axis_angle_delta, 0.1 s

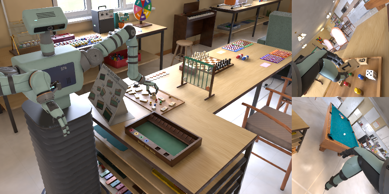R 434 -173 381, 0 0 -100, 100 0 0, 81, tips 13 -10 103, 20 89 104, 5 90 105. L 153 631 122, 18 20 -96, -60 -76 -27, 22, tips 13 -22 104, 20 -56 105, 6 -57 105. Base. Camera 1228 -469 973, -63 60 -50, 69 73 1

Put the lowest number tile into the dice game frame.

right position: 0.0 0.0 0.0; rotation: 0.98 -0.17 0.12 0.1; thumb: 0.0 0.0 0.0; index: 0.0 0.0 0.0; middle: 0.0 0.0 0.0
left position: 4.6 -4.9 0.6; rotation: 0.20 0.36 -0.91 22.4; gripper: 0.8; thumb: 0.1 -1.2 -0.3; index: -0.1 0.7 -0.2; middle: 0.0 0.6 -0.2
base: 0.0 0.0 0.0
